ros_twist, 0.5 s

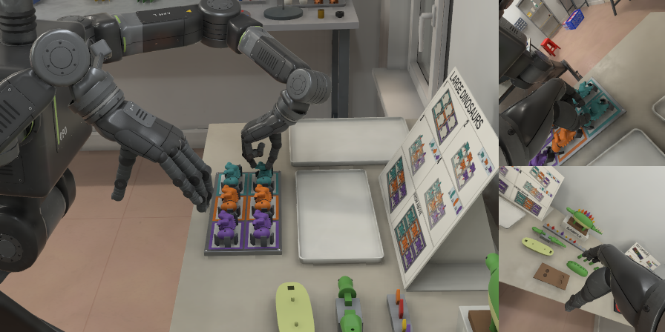R 357 -398 333, 0 0 -100, 100 0 0, 96, tips 15 -12 123, 21 106 124, 4 106 125, -13 107 122, -28 104 102. L 415 220 65, -3 2 -100, 99 -10 -3, 8, tips 15 -31 124, 15 -64 125, 7 -44 71, -10 -41 63, -21 -39 57. Base. Camera 599 -1266 827, -12 88 -46, 99 12 -4

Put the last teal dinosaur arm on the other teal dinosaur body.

right_twist: {linear: {x: 0.000, y: 0.000, z: 0.000}, angular: {x: 0.00, y: 0.00, z: 0.00}}
right_gripper: {position: 0.096}
right_thumb: {thumb_x: 0.000, thumb_y: 0.000, thumb_z: 0.000}
right_index: {index_x: 0.000, index_y: 0.000, index_z: 0.000}
right_middle: {middle_x: 0.000, middle_y: 0.000, middle_z: 0.000}
right_ring: {ring_x: 0.000, ring_y: 0.000, ring_z: 0.000}
right_little: {little_x: 0.000, little_y: 0.000, little_z: 0.000}
left_twist: {linear: {x: 0.000, y: 0.000, z: -0.018}, angular: {x: 0.00, y: 0.00, z: 0.00}}
left_gripper: {position: 0.000}
left_thumb: {thumb_x: 0.000, thumb_y: 0.000, thumb_z: 0.000}
left_index: {index_x: 0.000, index_y: 0.000, index_z: 0.000}
left_middle: {middle_x: 0.000, middle_y: 0.000, middle_z: 0.000}
left_ring: {ring_x: 0.000, ring_y: 0.000, ring_z: 0.000}
left_little: {little_x: 0.000, little_y: 0.000, little_z: 0.000}
cmd_vel: {linear: {x: 0.000, y: 0.000}, angular: {z: 0.000}}
